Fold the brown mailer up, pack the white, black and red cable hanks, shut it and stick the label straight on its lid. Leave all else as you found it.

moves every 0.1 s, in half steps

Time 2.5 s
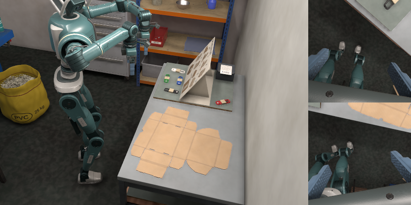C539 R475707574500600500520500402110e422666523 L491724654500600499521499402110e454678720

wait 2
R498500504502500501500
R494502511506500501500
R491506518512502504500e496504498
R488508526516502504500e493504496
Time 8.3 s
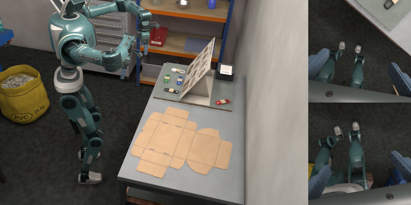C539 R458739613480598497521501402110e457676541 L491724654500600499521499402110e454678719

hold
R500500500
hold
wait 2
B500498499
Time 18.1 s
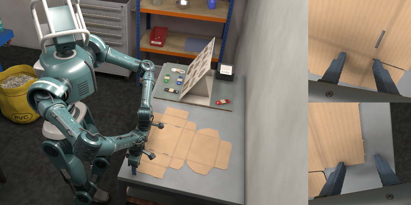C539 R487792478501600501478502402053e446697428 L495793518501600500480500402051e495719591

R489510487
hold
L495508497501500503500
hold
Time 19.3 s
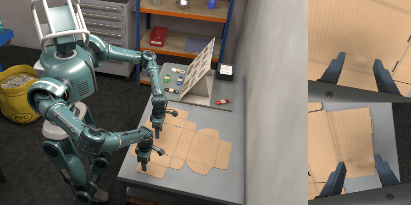C539 R502785480508600502475504403052e450695432 L518785534505600493474495404052e496712609

R580496516505506487500 L606498573490508493500e491494554
R580496516505506487500 L606498573490506493500e491498543
R582496517504506488500 L608498574491506491500e490500535
R581496519504506488500 L607498576491508491500e494500524
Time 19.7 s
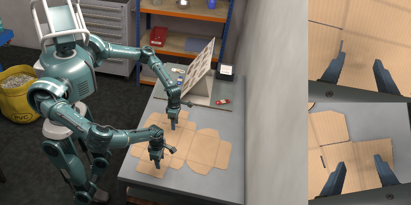C539 R519783483517598505471510405052e456697439 L540784550510598486469490406052e494711618

R577500517502506488500 L604502572491508491500e499502511
R558516511503504490500 L590516560493506492500
R535530507502502492500 L567530545494504494500
R515524501 L535524523
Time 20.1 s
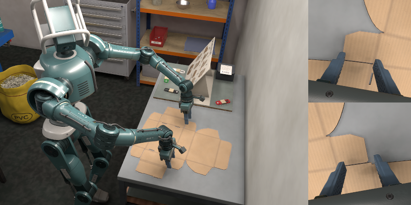C539 R531785486523597506469513406052e461702446 L557786562514597481464487407052e494714619

R504510500 L511510508
L501500498501500498500
hold
hold
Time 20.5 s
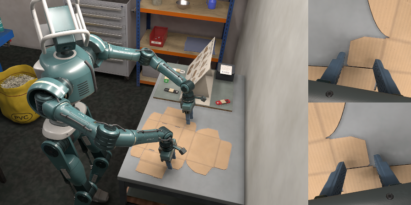C539 R532787486524597506469514406052e461703446 L560789564514597480464486408052e494714618

L500500500
hold
R499500497
hold
hold
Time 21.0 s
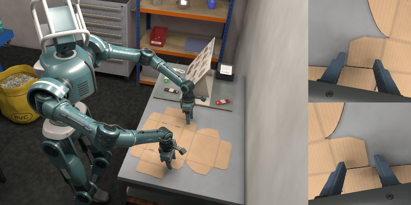C539 R532787486524597506469514406052e461703446 L560789564515597480464486408052e494714618

hold
R497516501 L500510500
R496530503 L499518502
R496526503 L497524501
L497522501
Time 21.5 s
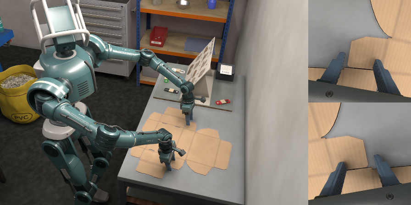C539 R531790486524597506469513406052e461704447 L560791564515597480464486408052e494716617

L498516499
hold
hold
R494508503 L493506496
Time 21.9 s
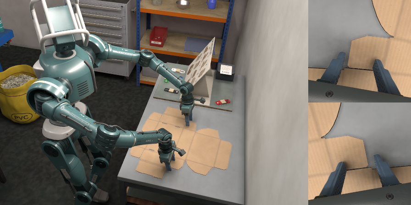C539 R531790486525597505469513406052e461704447 L560792564515597480464487408052e493716617

R489504503 L484504491
R483504498 L478504486
R479504489504498502500 L473504479
R474504472 L466504470499498502500
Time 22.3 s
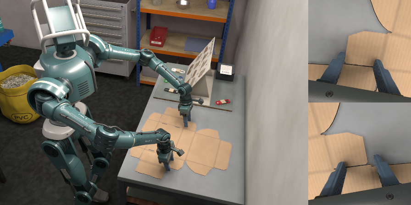C539 R529790485525597506470513405051e459704445 L556792562515597480464487408052e493716619

R472506460502498501500 L461504463499496502500
R469506452499496502500e473490462 L456504456498494504500
R467506448499496502500e473488465 L452504454
R466506450501496503500 L453504452499496502500
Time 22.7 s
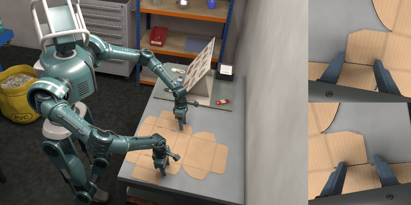C539 R524790478525597507473514405051e454702437 L550792556516597481467487407053e493716619

R468506451501496503500 L455504453499496502500
R468506451499496502500 L456504456499496502500
R468506451 L454504455496496503500
R468506451499496502500 L453504452496496503500e505502487
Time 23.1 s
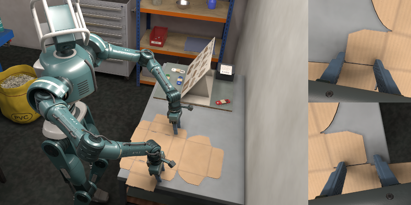C539 R518790468524597508476514404051e447701430 L541792546517597482470488406053e493716617

R468506449 L453506452498496504500
R468508449500496500500e465494472 L453506452499496502500
R469508452500496500500 L454506455499496502500
R475502462 L458506459
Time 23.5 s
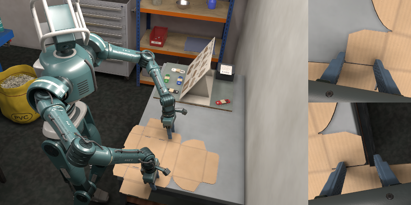C539 R511791458524597508479514403052e440700424 L532792537517597482472488405053e494715613

R481502472499498502500 L467506469498496504500
R491500484 L479504480
hold
L493506496
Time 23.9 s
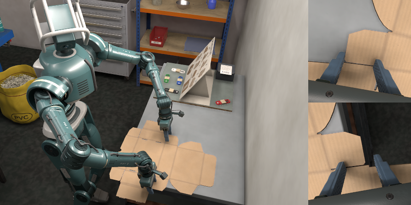C539 R508792454523597508479513403052e437700422 L529792534517597483474488404053e494716610

hold
R502500501502500501500 L491502495
R507502499510500503500 L484484496500502504500
R510504499517498507500 L473468495505502507497
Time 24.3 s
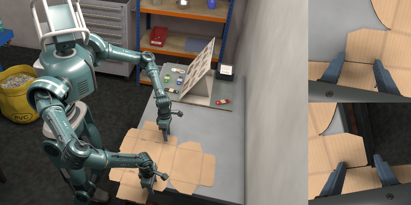C539 R509792454522597512479517404052e437701422 L526790533515597483473488404052e494716611

R513502498520498509500 L449472486510500510500
R513502498519498510500 L415490472515500515500
R514502496519500510500 L397500463518500517500
R514504496519500510500 L399504464518498517500e503504440
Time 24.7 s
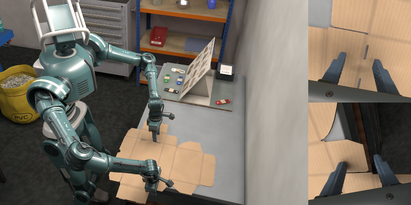C539 R512792453514595526478529407052e438705424 L509787527505600494474495403050e495715604

R514502499520500509500 L419520472516498513500
R513502500520498509500 L446534482510500507500
R512498516518498505500 L473540492504500505497
R511490531513500500500 L493534496501500503497
